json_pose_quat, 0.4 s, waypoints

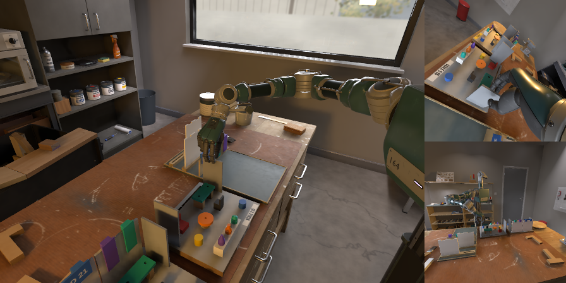R 514 -305 169, 0 3 -100, 49 87 2, 21, tips 15 29 124, 24 65 125, 6 65 126, -10 40 66, -21 40 59. Base. Camera 536 458 656, -2 -87 -49, -100 0 2
{"arm": {"position": [0.514, -0.305, 0.169], "rotation": [0.006, -0.255, -0.967, -0.013], "gripper": 0.021, "thumb": [0.015, 0.029, 0.124], "index": [0.024, 0.065, 0.125], "middle": [0.006, 0.065, 0.126], "ring": [-0.010, 0.040, 0.066], "little": [-0.021, 0.040, 0.059]}, "base": [0.000, 0.000, 0.000]}

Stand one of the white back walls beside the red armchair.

{"arm": {"position": [0.529, -0.337, 0.210], "rotation": [0.005, -0.380, -0.925, -0.014]}}
